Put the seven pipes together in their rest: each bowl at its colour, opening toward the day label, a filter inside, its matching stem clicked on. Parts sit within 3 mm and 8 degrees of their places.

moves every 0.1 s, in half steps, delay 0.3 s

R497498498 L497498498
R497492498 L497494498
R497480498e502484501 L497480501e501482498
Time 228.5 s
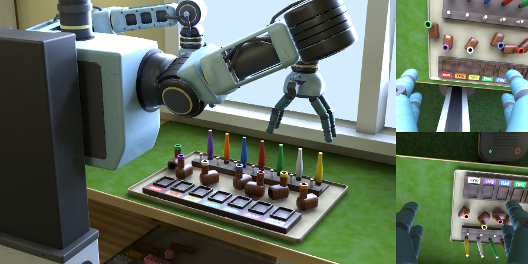C519 R552602541500600500411500546111t519434631i519566631m481566631r481434631e542534466 L491601602500600500589500454112t519566631i519434631m481434631r481566631e416556614

R497462501e502466501 L497462501e501464498
R497446501e502454501 L497446501e501452498
R497442498e502450501 L497442498e503450499
R497448498e502450501 L497448498e503450499
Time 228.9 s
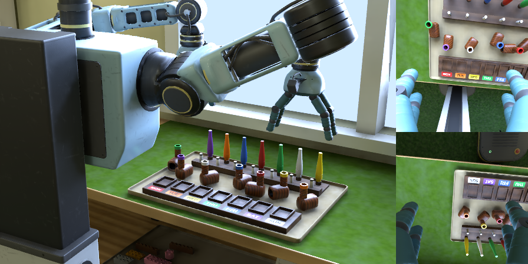C519 R552601541500600500411500546111t519434631i519566631m481566631r481434631e542533466 L491599602500600500589500454112t519566631i519434631m481434631r481566631e416555614

R497464498e505456503 L497464498e502460501
Le500476500
hold
hold
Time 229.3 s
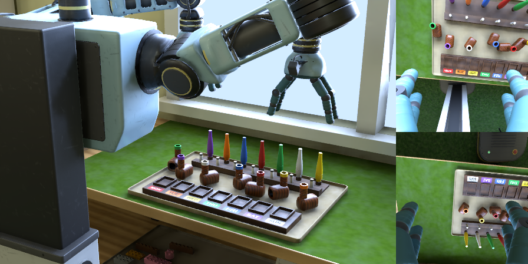C519 R552592541500600500411500546111t519434631i519566631m481566631r481434631e541525466 L491590602500600500589500454112t519566631i519434631m481434631r481566631e416546614

hold
hold
hold
B501508500
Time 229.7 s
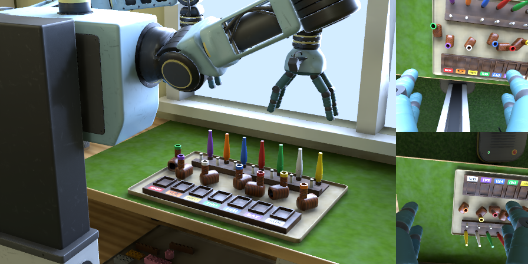C519 R552590541500600500411500546111t519434631i519566631m481566631r481434631e542522466 L491588602500600500589500454112t519566631i519434631m481434631r481566631e416543614

B502523500
B504538500
B504546500
B504546500
R498498499 B504537500
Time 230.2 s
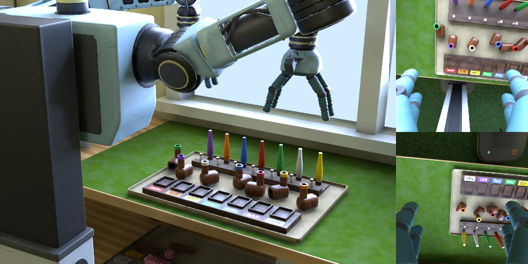C519 R548590543499600500411499546111t519434631i519566631m481566631r481434631e538522468 L487588604499600500589501454112t519566631i519434631m481434631r481566631e412543616

B503522500
hold
hold
hold
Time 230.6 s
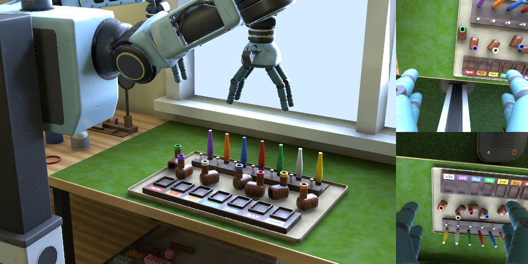C519 R529589555501600499411501546111t519434631i519566631m481566631r481434631e522522479 L468588616501600499589499454112t519566631i519434631m481434631r481566631e396543626

hold
hold
hold
hold
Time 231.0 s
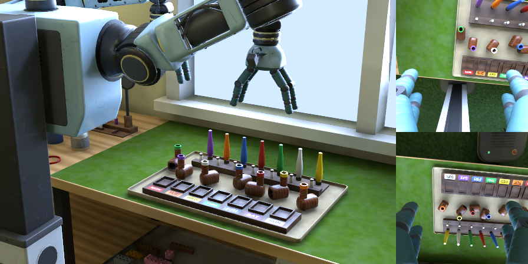C519 R532590554499600500411499546111t519434631i519566631m481566631r481434631e521522479 L471588614499600500589501454112t519566631i519434631m481434631r481566631e395543627

hold
hold
hold
hold
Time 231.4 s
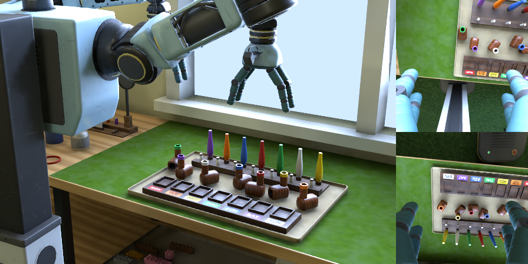C519 R531589555500600500411500546111t519434631i519566631m481566631r481434631e521522480 L470588615500600500589500454112t519566631i519434631m481434631r481566631e395543627

hold
R500500500500498500500
R508506503502490501500e513520502
R515512510503478499500e525544502
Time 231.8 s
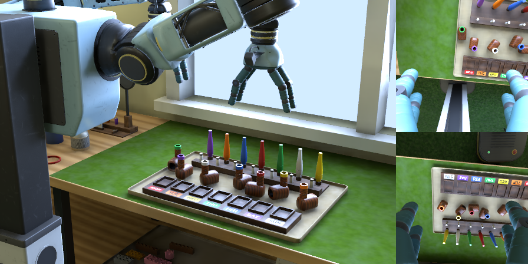C519 R531589554500600500411500546111t519434631i519566631m481566631r481434631e521522480 L470588615500600500589500454112t519566631i519434631m481434631r481566631e395543627

R524522518506466499500e536570507
R532534528506454499500e546596514
R534546539506444499500e550616526
R532558550505436496500e549632542
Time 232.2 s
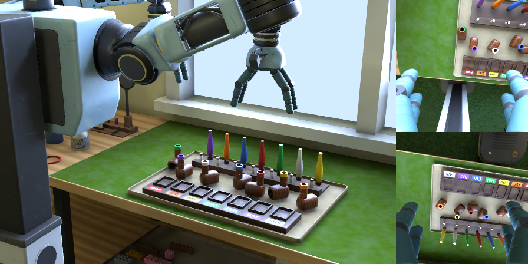C519 R533591556499600501408499539111t519434631i519566631m481566631r481434631e523525480 L470588615500600500589500454112t519566631i519434631m481434631r481566631e395543627

R523566560505430496500e541644558
R512572570502426497500e530650575
R497574577501426496500
R484570583499428494500e503632598
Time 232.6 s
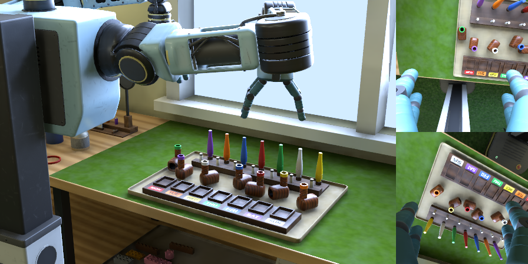C519 R539599563499600504400498505111t519434631i519566631m481566631r481434631e531543483 L470588615500600500589500454112t519566631i519434631m481434631r481566631e395543627

R469562583496432495500e492616600
R462552576496440495500e483596594
R462538566496450495500e479574582
R465526549498462496500e480552563
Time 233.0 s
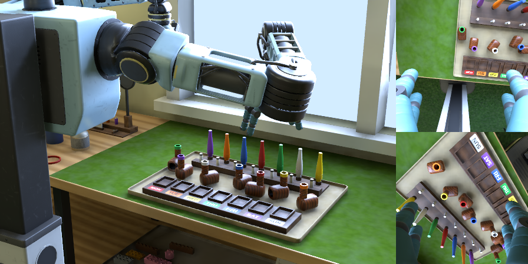C519 R539612576498600503407499462111t519434631i519566631m481566631r481434631e535568497 L470588615500600500589500454112t519566631i519434631m481434631r481566631e395543627

R476516530499476497500e485532541
R486506515
hold
hold
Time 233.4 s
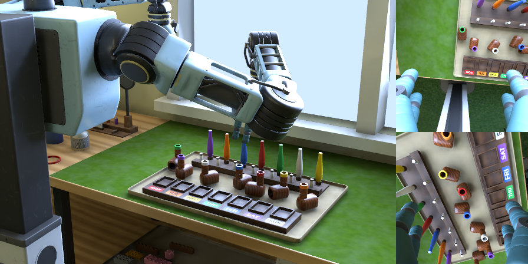C519 R534619587499600500422499437111t519434631i519566631m481566631r481434631e532582512 L470588615500600500589500454112t519566631i519434631m481434631r481566631e395543627

hold
hold
hold
R495498497
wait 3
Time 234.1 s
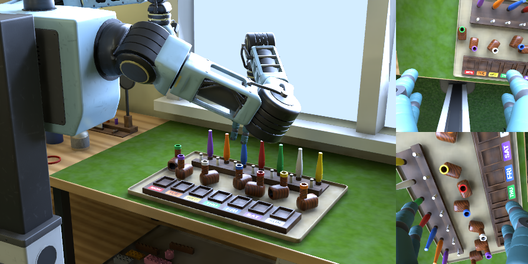C519 R533620588500600500424500435111t519434631i519566631m481566631r481434631e531584514 L470588615500600500589500454112t519566631i519434631m481434631r481566631e395543627

hold
R497496501t500512500i500488500m500488500r500512500 L467500500
R496500499e505490503 L435500500
R496524499498500499500t500511500i500489500m500489500r500511500e505490496 L401498502
R496556499t500510499i500490499m500490499r500510499 L379498502
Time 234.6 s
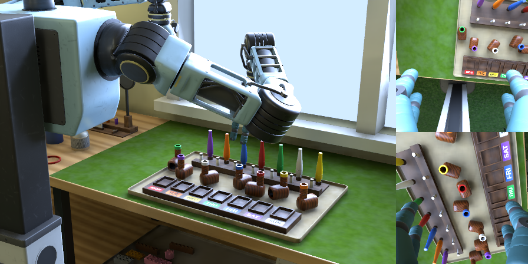C519 R532620588500600500424500435111t519434631i519566631m481566631r481434631e531584514 L470588615500600500589500454112t519566631i519434631m481434631r481566631e395543627

R497588498t500511500i500489500m500489500r500511500 L365498502
R498602496t500511500i500489500m500489500r500511500 L355500503
R498588496t500512500i500489500m500489500r500511500 L350500502
R497562498t500512500i500489500m500489500r500511500 L347500503
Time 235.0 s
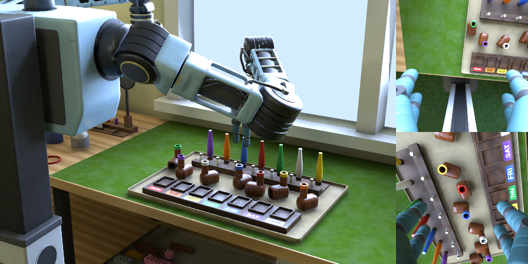C519 R532623588500600500424500435089t519448631i519553631m481553631r481447631e531583513 L456588615501600500589500454112t519566631i519434631m481434631r481566631e382544632

R497534498t500512500i500489500m500489500r500511500 L353500501
Rt500510500i500489500m500489500r500511500 L362500502
Rt500505500i500494500m500494500r500506500 L377500501
Rt500503500i500495500m500495500r500505500 L399500501
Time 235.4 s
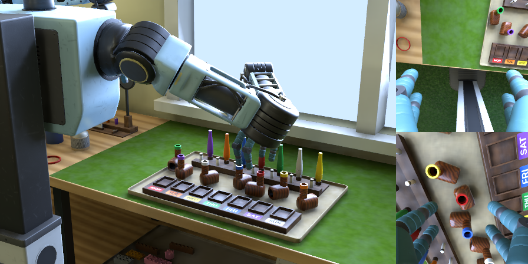C519 R532639588500600499424499435061t519462631i519540631m481540631r481460631e529587512 L431588616501600500589499454112t519566631i519434631m481434631r481566631e358546635

Rt500505499i500493499m500493499r500507499 L436500499
Rt500517495i500476493m500476493r500524493 L469500499
Rt500506499i500490498m500490498r500510498
Rt500496501i500503501m500503501r500497501
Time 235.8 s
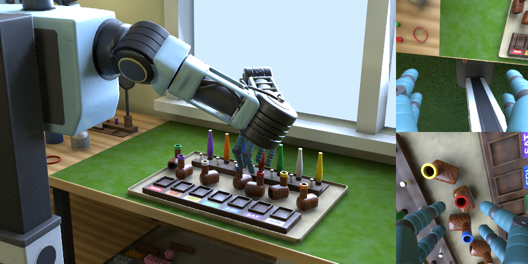C519 R532641588500600500424500435044t519471631i519531632m481531632r481469631e529587512 L410588617501600500589499454112t519566631i519434631m481434631r481566631e335548629

hold
Ri500509502m500509502r500491502
hold
Rt500499500 L495498497
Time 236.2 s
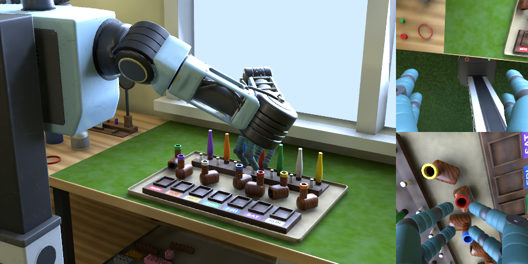C519 R532641588500600500424500435023t519479630i519519629m481519629r481481629e529587512 L406588617500600500589500454112t519566631i519434631m481434631r481566631e332549627

hold
hold
hold
R498512499t500506500i500494500m500494500r500506500
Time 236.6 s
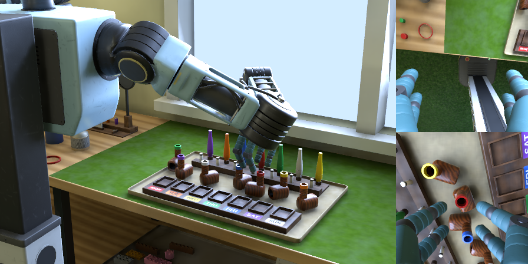C519 R532641588500600500424500435038t519473631i519527631m481527631r481473631e529587512 L406588617500600500589500454112t519566631i519434631m481434631r481566631e332549627

R499526497t500512500i500488500m500488500r500512500
R499536497t500512500i500488500m500488500r500512500
R499534497t500502499i500497499m500497499r500503499
R498524499t500505498i500492497m500492497r500508497
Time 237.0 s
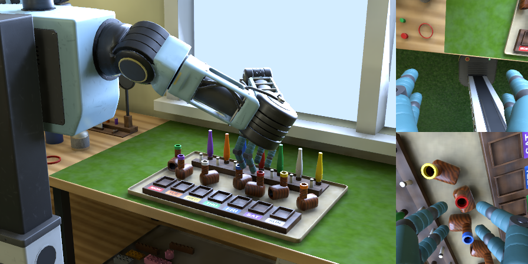C519 R532642588500600500424500435033t519475631i519525631m481525631r481475631e529587512 L406588616500600500589500454112t519566631i519434631m481434631r481566631e331548627

R498514499t500508498i500488496m500488496r500512496
R498506499t500509498i500487496
hold
Rm500496499r500504499
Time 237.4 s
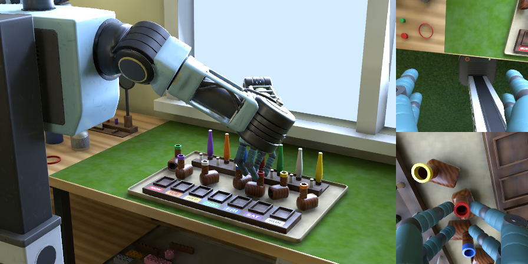C519 R532648588500600499424500435016t519484630i519516630m481515630r481485630e528589512 L406588616500600500589500454112t519566631i519434631m481434631r481566631e331548627

Rt500507498
hold
R498498499
R497486498
R493472496502496501500
R479456491502478501500
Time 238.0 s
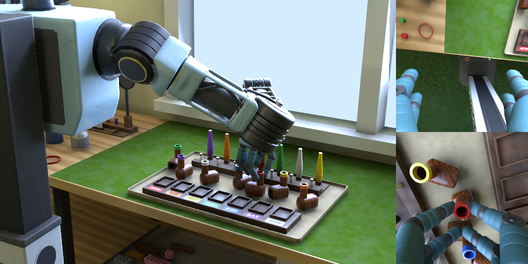C519 R532648588500600500424500435013t519486630i519515630m481507628r481493628e528589512 L406588616500600500589500454112t519566631i519434631m481434631r481566631e332548627

R461446486500456500500
R434448488500436500500
R411456494500426500500
R394470505499424502500
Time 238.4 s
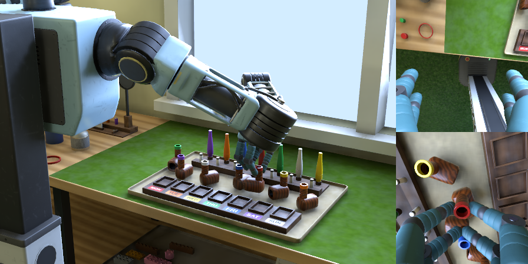C519 R531644588500600500427500432013t519486631i519515630m481507628r481493628e528588511 L406588617500600500589500454112t519566631i519434631m481434631r481566631e332549627

R384480512499426502500
R380490519499428502500
R379496523500430500500
R380502526500432500500
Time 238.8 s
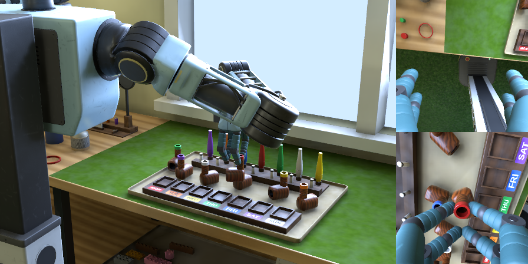C519 R515636587500600500465500406013t519486631i519515630m481507628r481493628e529586511 L406588616500600500589500454112t519566631i519434631m481434631r481566631e332548627

R381506527500434500500
R386510528499434502500
R390512528501436503500
R404514523501440503500
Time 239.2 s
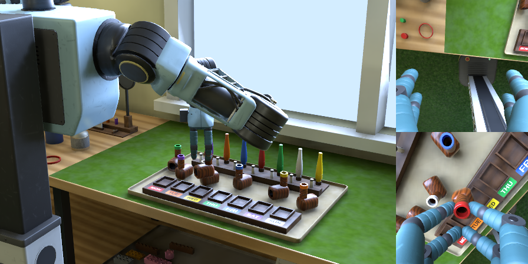C519 R494636591501600500507500400013t519486631i519515630m481507628r481493628e526591521 L406588617500600500589500454112t519566631i519434631m481434631r481566631e332548627

R421516518502446501500
R446514510502460501500
R466512504502474501500
R484506502
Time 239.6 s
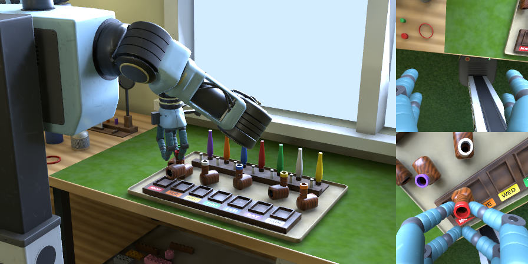C519 R476638596500600499544499410013t519486631i519515630m481507628r481493628e519595533 L405588617500600500589500454112t519566631i519434631m481434631r481566631e332548627

hold
hold
R499498497500500500500
hold
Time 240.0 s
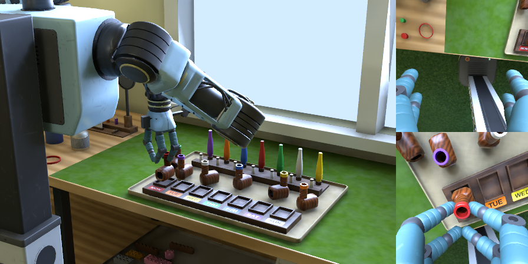C519 R470640597500600500557500418013t519486631i519515630m481507628r481493628e516596538 L405588617500600500589500454112t519566631i519434631m481434631r481566631e332548627

R499500497
R500502500499496502500
R500506500498492503500
R500510500
R499514497
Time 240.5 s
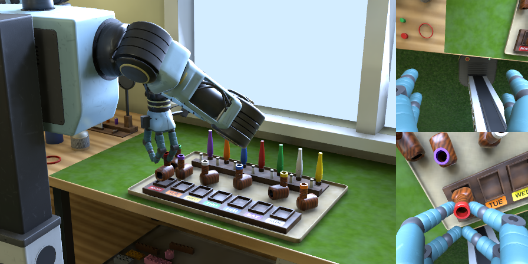C519 R470640597500600500557500418013t519486631i519515630m481507628r481493628e516596538 L405588617500600500589500454112t519566631i519434631m481434631r481566631e331548627

R499516497500498500500
R501514496
hold
R501504498
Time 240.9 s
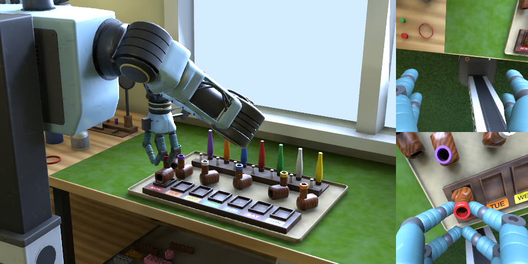C519 R469642597498600499560500420013t519486631i519515630m481507628r481493628e516596538 L405588617500600500589500454112t519566631i519434631m481434631r481566631e331548627

hold
hold
R499500497
Rt500505498i500492498
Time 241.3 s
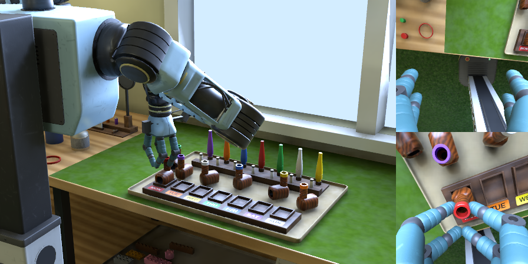C519 R470644597499600499560500420013t519486631i519515630m481507628r481493628e516597537 L405588617500600500589500454112t519566631i519434631m481434631r481566631e331548627

Rt500502500i500497500m500499500r500501500
R499498497t500499500i500501500m500501500r500499500
Rt500496500i500503499m500503500r500497500
R501496498t500495500i500505499m500505500r500495500
R503486502t500487500i500513500m500516502r500484502e499502502
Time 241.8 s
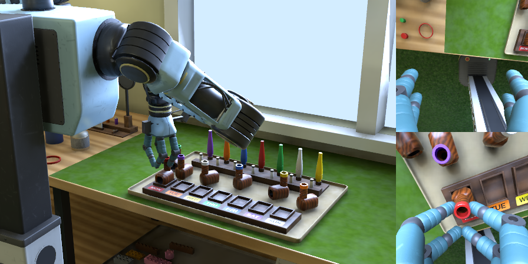C519 R470644597499600499560500420013t519486630i519515630m481507628r481493628e516597537 L405588617500600500589500454112t519566631i519434631m481434631r481566631e332548627

R510474507500504500500t500490500i500510500m500516502r500484502
R532464521500514500500t500493500i500507501m500514502r500486502
R559460534501526498500
R587468536501540498500m500505501r500495501
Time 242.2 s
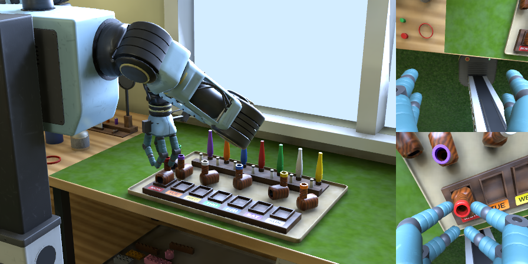C519 R470643597499600499560500420021t519482631i519519630m481510628r481490628e516597537 L405588617500600500589500454112t519566631i519434631m481434631r481566631e331549627

R601480525501550498500
R594502509501552498500
R578520494502548497500
R553526489502538497500
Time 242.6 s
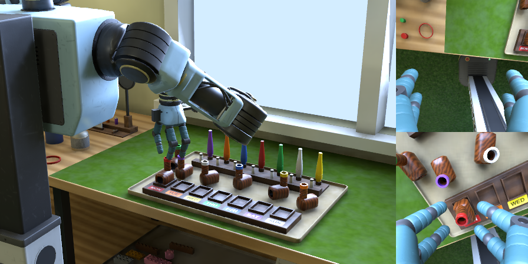C519 R478637603499600499549500413039t519473631i519528631m481526630r481474630e518594538 L405588617500600500589500454112t519566631i519434631m481434631r481566631e332549627

R529524488501524498500
R512514493500512500500
hold
hold
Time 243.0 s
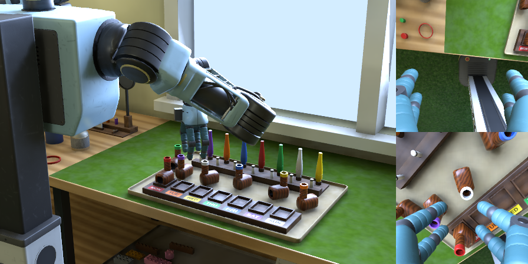C519 R492638604499600500524500403039t519473631i519528631m481527631r481473631e522593533 L406588617500600500589500454112t519566631i519434631m481434631r481566631e331549627

hold
hold
hold
R501500498
R502500497
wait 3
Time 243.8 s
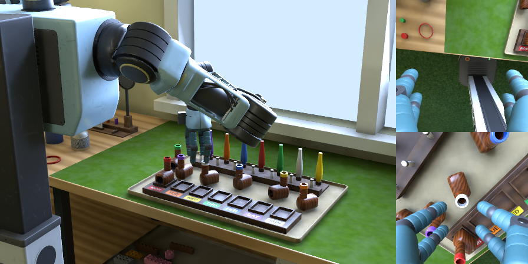C519 R495641603500600500517500401039t519473631i519528631m481527631r481473631e522593531 L405588617500600500589500454112t519566631i519434631m481434631r481566631e332549627

R500512500501506498500t500505500i500494500m500494500r500506500
R500526500501508498500t500511500i500488500m500488500r500512500
R500536500t500511500i500488500
R498534499500504500500t500501500i500498500m500498500r500502500
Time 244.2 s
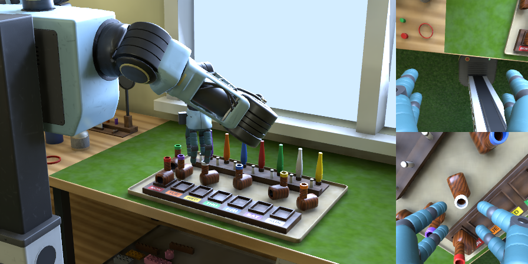C519 R495641603500600500517500401039t519473631i519528631m481527631r481473631e522593531 L405588617500600500589500454112t519566631i519434631m481434631r481566631e332549627

R498524499t500504499i500492498m500493498r500507498
R498514499t500501500i500498500m500498500r500502500
Rt500506499i500492498m500493498r500507498
Rt500507498i500490497m500490497r500510497
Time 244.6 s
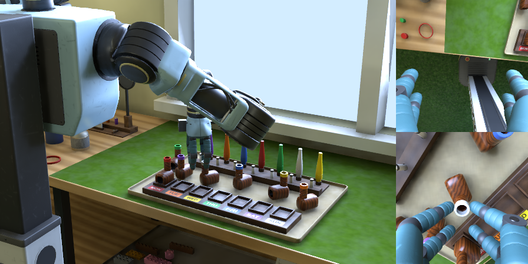C519 R495647603500600500513500401021t519481631i519518631m481518631r481482631e521595531 L405588617500600500589500454112t519566631i519434631m481434631r481566631e332549627

R499500497t500507497i500489495m500490496r500510496
Rt500508498i500489496m500492497r500508497
Ri500489496
R499496497t500507498
